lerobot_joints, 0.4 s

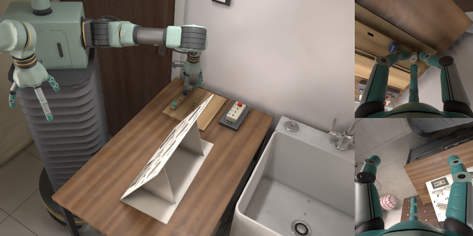R joints 108 10 -77 103 -112 125 143, 383 22 1175, 0 0 -100, 0 100 0, 142, tips 0 -82 147, 71 41 147, -71 41 147. L joints 113 57 102 116 74 66 12, -16 602 901, 0 0 -100, -93 -38 0, 26, tips 0 21 147, 18 -10 147, -19 -11 146. Torso joints 406. Base. Camera 1175 326 1853, -71 13 -70, 13 99 6
{"right_j1.pos": 108.4, "right_j2.pos": 10.3, "right_j3.pos": -77.4, "right_j4.pos": 103.2, "right_j5.pos": -112.4, "right_j6.pos": 125.2, "right_j7.pos": 143.1, "right_grip.pos": 100, "right_thumb_x.pos": 0.0, "right_thumb_y.pos": -81.8, "right_thumb_z.pos": 146.7, "right_index_x.pos": 70.7, "right_index_y.pos": 40.8, "right_index_z.pos": 146.7, "right_middle_x.pos": -70.7, "right_middle_y.pos": 40.8, "right_middle_z.pos": 146.7, "left_j1.pos": 113.3, "left_j2.pos": 56.7, "left_j3.pos": 101.8, "left_j4.pos": 116.0, "left_j5.pos": 73.8, "left_j6.pos": 66.2, "left_j7.pos": 12.2, "left_grip.pos": 18, "left_thumb_x.pos": 0.0, "left_thumb_y.pos": 20.9, "left_thumb_z.pos": 146.5, "left_index_x.pos": 18.2, "left_index_y.pos": -10.4, "left_index_z.pos": 146.6, "left_middle_x.pos": -18.6, "left_middle_y.pos": -10.5, "left_middle_z.pos": 146.5, "t1.pos": 405.7, "forward.pos": 0.0, "left.pos": 0.0, "turn_left.pos": 0.0}

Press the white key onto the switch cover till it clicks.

{"right_j1.pos": 108.4, "right_j2.pos": 10.3, "right_j3.pos": -77.4, "right_j4.pos": 103.2, "right_j5.pos": -112.4, "right_j6.pos": 125.2, "right_j7.pos": 143.1, "right_grip.pos": 100, "right_thumb_x.pos": 0.0, "right_thumb_y.pos": -81.8, "right_thumb_z.pos": 146.7, "right_index_x.pos": 70.7, "right_index_y.pos": 40.8, "right_index_z.pos": 146.8, "right_middle_x.pos": -70.7, "right_middle_y.pos": 40.8, "right_middle_z.pos": 146.8, "left_j1.pos": 112.6, "left_j2.pos": 57.2, "left_j3.pos": 103.5, "left_j4.pos": 115.7, "left_j5.pos": 75.2, "left_j6.pos": 65.0, "left_j7.pos": 12.3, "left_grip.pos": 8, "left_thumb_x.pos": 0.0, "left_thumb_y.pos": 12.2, "left_thumb_z.pos": 144.9, "left_index_x.pos": 9.5, "left_index_y.pos": -5.3, "left_index_z.pos": 144.2, "left_middle_x.pos": -9.3, "left_middle_y.pos": -5.5, "left_middle_z.pos": 143.9, "t1.pos": 405.7, "forward.pos": 0.0, "left.pos": 0.0, "turn_left.pos": 0.0}
